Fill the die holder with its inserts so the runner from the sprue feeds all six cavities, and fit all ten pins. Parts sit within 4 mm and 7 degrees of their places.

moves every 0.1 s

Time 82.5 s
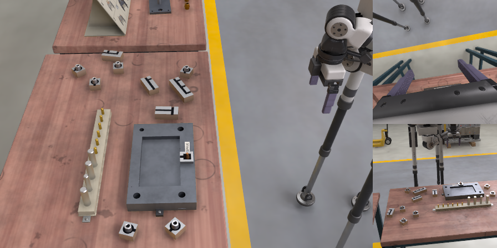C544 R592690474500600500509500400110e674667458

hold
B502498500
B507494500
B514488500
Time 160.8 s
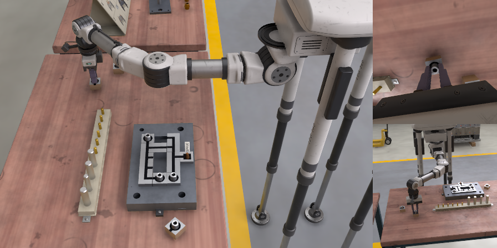C544 R410753570499600498486501599019e479695511

R517471479500490500500
R531474462500481500500e511489440
R540481450500475500500e518491427
R544485448500473500500e522493431
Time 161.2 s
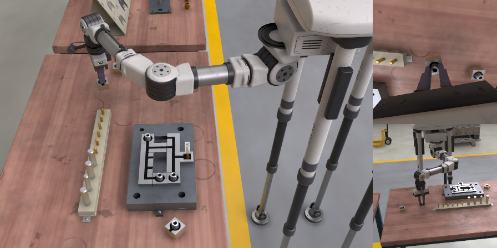C544 R423743554498600499459500591019e483690491

R545488447500472499500e526497436
R545488447500472499500e531496439
R545487447500472499500e535495443
R545487448500473499500e539497446
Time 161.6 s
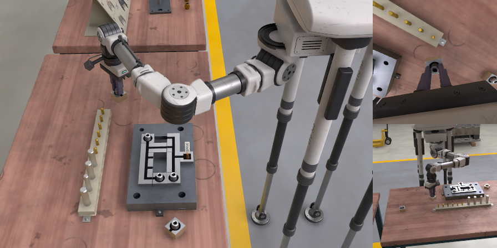C544 R441738533499600499427500569019e496689466

R545487448500473499500e543497449
R544487447500472500500e548497451
R545489447500472500500e552497455
R544489448500472499500e555497459
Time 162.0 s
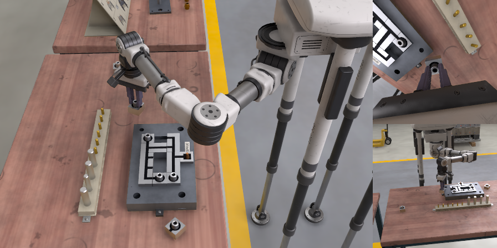C544 R459733512499600499407499536019e515688446

R544491448500472499500e559498463
R543493449500473499500e561499468
R538503456500477500500e557503475
R529511466500482500500e546506483
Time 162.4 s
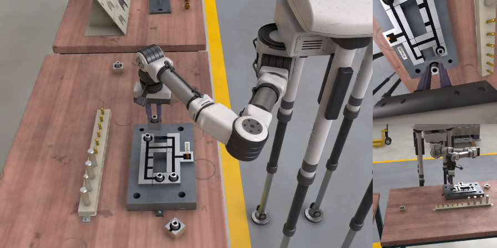C544 R474732495499600499400499505019e539688433

R517517481500489500500
R506518493
R501512499
hold
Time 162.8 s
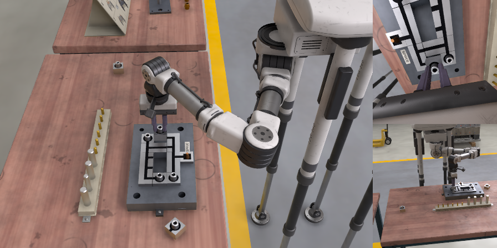C544 R479739490499600499400499495019e546692431

hold
hold
R500500500
R500502500
R500503500
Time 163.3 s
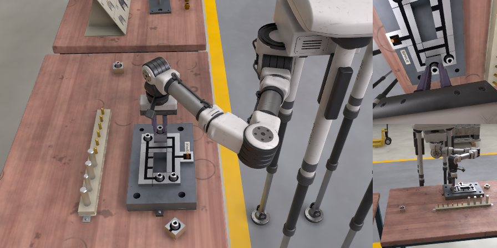C544 R479740490499600499400499495019e547692431

R500503500
R500504500
R500505499
R500505499
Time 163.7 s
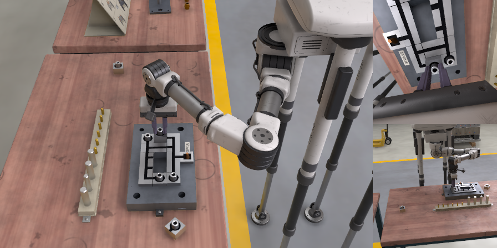C544 R479742490499600499400499496019e547694430

R500504499
R500504500
R500504500
R500505500
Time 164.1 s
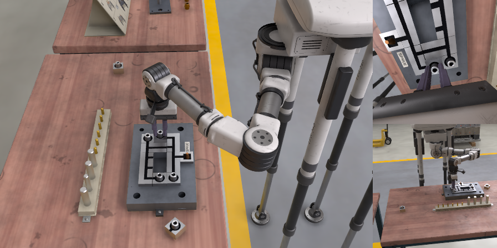C544 R479744490499600499400499496019e547695430

R501505500
R501505501
R500504501
R499504501
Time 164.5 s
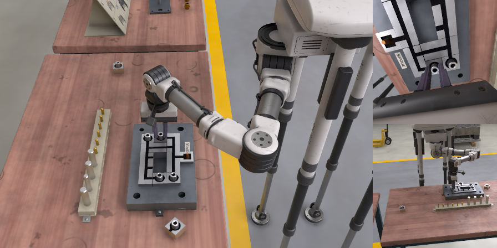C544 R479747490499600499400499496019e547697430

R500503500
hold
hold
R500501500500500499510
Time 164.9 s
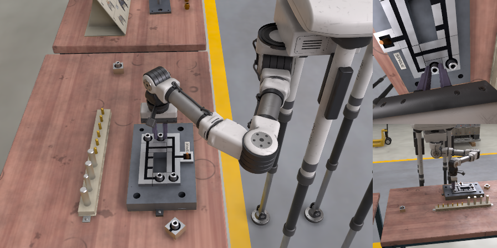C544 R479748490499600499400499496019e547697430

R500500500500500499508
hold
hold
hold
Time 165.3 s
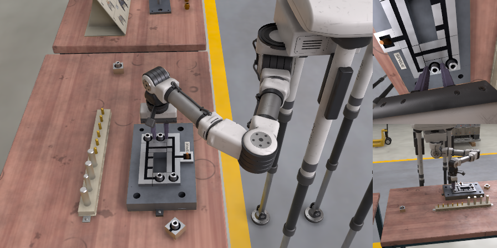C544 R479748490500600499400500495027e547697431

hold
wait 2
R500488500
R501477496500501500500e503486498
R504476476500507501500e520487495
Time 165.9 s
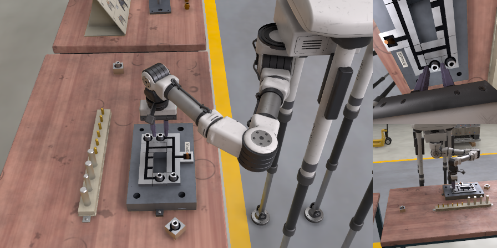C544 R479743489500600499400500496027e547694430

R509483454500513500508e537494492
R511492439500516500500e546502492
R511500435500518500500e545506495
R512505434500519500500e541507498
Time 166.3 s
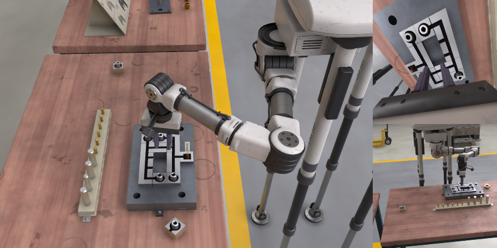C544 R483739467500600500401500517034e564694428

R512505434500519500500e537505499
R512506434500519500500e531503501
R511506434500519500500e526505501
R511504434499519500500e520501502
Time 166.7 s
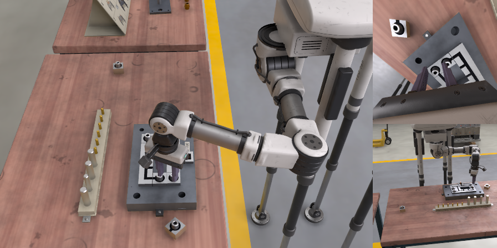C544 R488741440500600500410500543035e577696428

R512507436499518500500e516502502
R510507443499516500500
R508512453499514500500
R505512467499510500500
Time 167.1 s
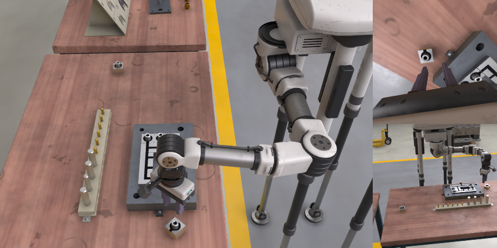C544 R493744418501600500420500560035e582697429

R503511480499506500500
R501507491
R500503497
hold
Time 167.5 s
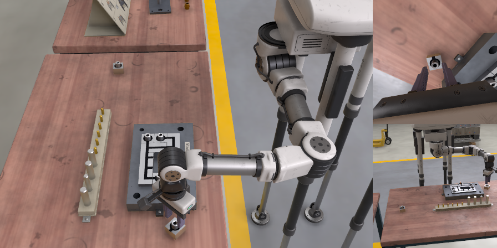C544 R494748411501600499425501566035e582699429

hold
R500507500
R500513500
R500515501
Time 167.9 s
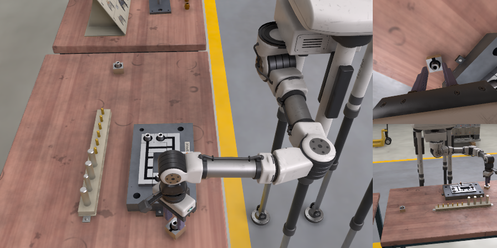C544 R494751411501600499425501566035e582700429

R499511501500500500465
R500507500
hold
R500501500
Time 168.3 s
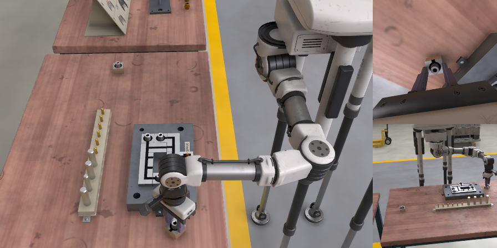C544 R494754411501600499425501566028e582702429

hold
hold
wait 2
R500488500
R499476503500502500500
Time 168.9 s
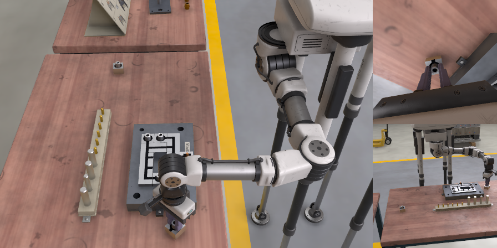C544 R494753411501600499425501566019e582702429

R496464519500508500500
R492460538500515500500e495478498
R488464553500521500500
R486471560500524500500
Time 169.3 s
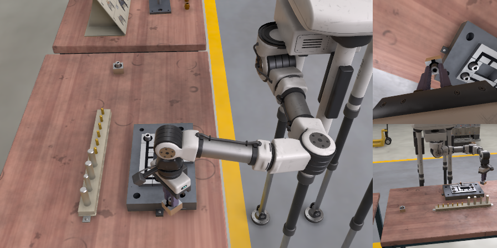C544 R492740421500600499435501576019e580695428

R485478564501525500500
R485482565501525500500e479474499
R485487566500526500500e474473500
R485493564500525500500e468484501
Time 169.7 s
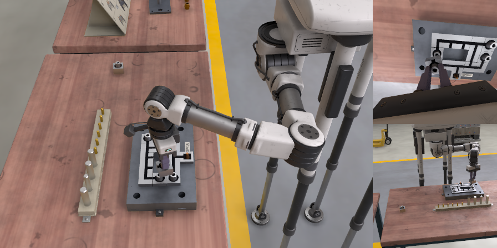C544 R484731450500600499470501595019e571687428

R486506556501522500500e468503501
R489515543501517500500e475506501
R494520525500510500500
R498519509
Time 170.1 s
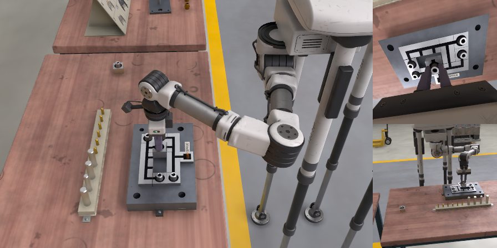C544 R479736469500600499495501600019e560689428

R500512501
hold
hold
hold
R500500499
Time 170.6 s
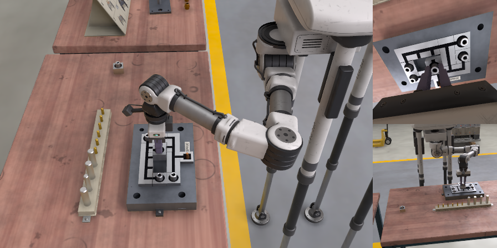C544 R479739469500600499495501600019e560691428

R500502499
R500503499
R500504500
R500504500
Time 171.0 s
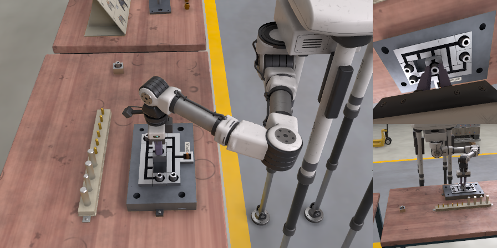C544 R479741469500600499495501600019e560692428

R500505501
R500505501
R501505501
R501504501
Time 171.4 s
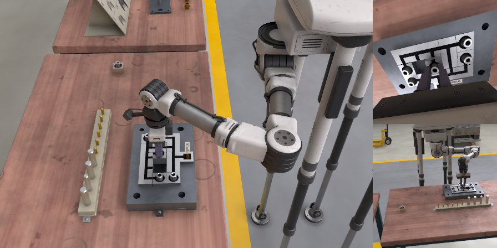C544 R479743469500600499495501600019e560693428

R500504500
R500504500
R500505500
R500505500
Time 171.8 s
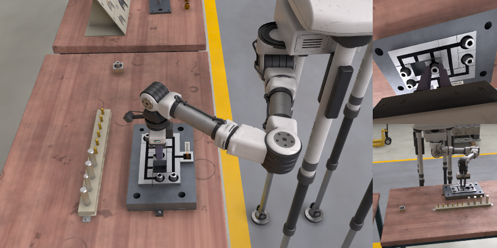C544 R479745469500600499495501600019e560695428

R500505500
R500504500
R500503501
hold
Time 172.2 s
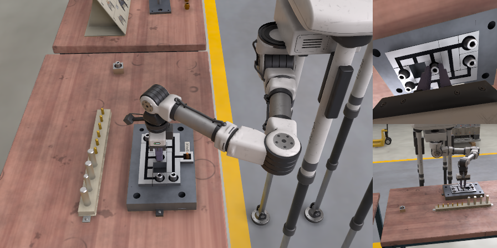C544 R479748469500600499495501600019e560696428

hold
R500500500501500500510
R500501500501500500508
R500500500
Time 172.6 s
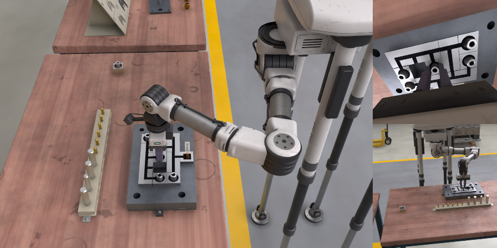C544 R479748469500600500495500600028e560696428

hold
hold
hold
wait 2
R500488500e499489500
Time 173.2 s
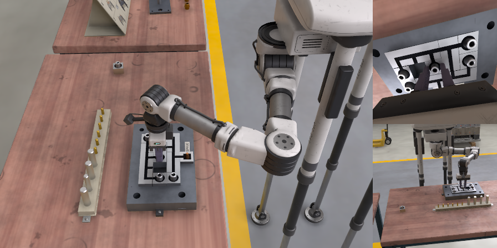C544 R479748469500600500495500600027e560696428

R499477504
R492475523
R483482544500499500508
R477491558e445490513
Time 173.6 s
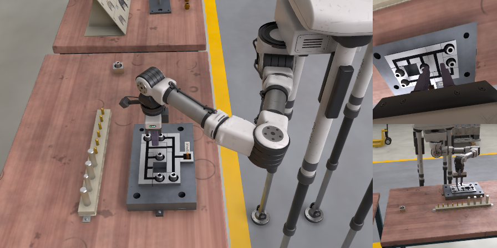C544 R475739481500600500494500600027e552691429

R476498561499499500500e441491518
R476501562e441494522
R476502563500498500500e441498527
R475503563e443499531
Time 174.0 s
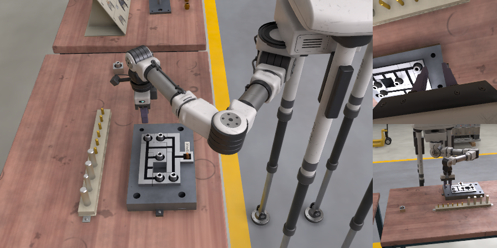C544 R466739503500600499493501600035e528688438

R475504563e445498536
R476503563501499501500e448497541
R476503563e451498545
R475503563500498501500e455500547
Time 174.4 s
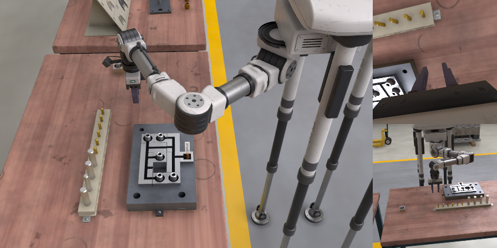C544 R454740533500600499491501600035e505687454

R475503563e457500553
R476503563501499500500e462500555
R476503563501499500500e467499557
R475503563e471500560
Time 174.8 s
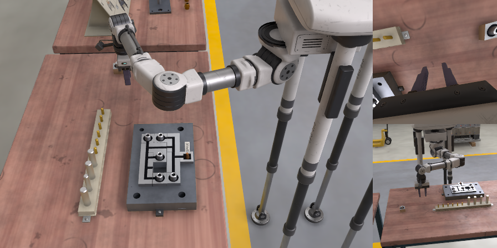C544 R445742555500600499489501599035e489687476

R475503563500499501500e475502563
R476503563500498501500e481501563
R476504561e486502564
R478505554501499501500e491503558
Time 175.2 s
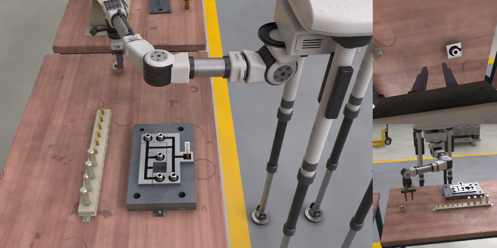C544 R434743584500600499487501599035e480687503

R481508545e495506551
R487511531e498508536
R491512519e500505522
R495509508500499500500
